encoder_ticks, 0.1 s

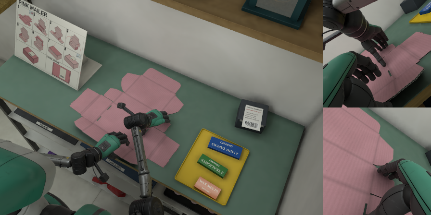R joints 42 15 -37 87 1 -83 54, 607 -129 15, 3 0 -100, 94 -35 3, 96, tips 18 -11 124, 21 106 124, 4 108 125, -13 107 122, -28 104 102. L joints 39 26 -72 120 -15 -72 64, 439 -65 45, 40 -13 -91, -86 29 -42, 51, tips 17 -8 125, 21 -75 125, 4 -74 125, -12 -75 122, -27 -77 109. Torso joints 240. Base. Camera 2 -426 1208, 50 21 -84, 40 -91 1
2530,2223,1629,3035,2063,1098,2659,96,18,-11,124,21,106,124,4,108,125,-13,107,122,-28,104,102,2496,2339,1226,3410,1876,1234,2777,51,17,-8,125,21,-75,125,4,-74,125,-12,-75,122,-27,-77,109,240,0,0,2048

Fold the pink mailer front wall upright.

2521,2224,1623,3027,2059,1112,2662,96,16,-11,124,21,106,124,4,106,126,-13,107,122,-28,104,102,2536,2350,1265,3408,1975,1198,2750,33,15,-27,124,21,-75,125,4,-74,125,-12,-75,122,-27,-77,109,239,0,0,2048
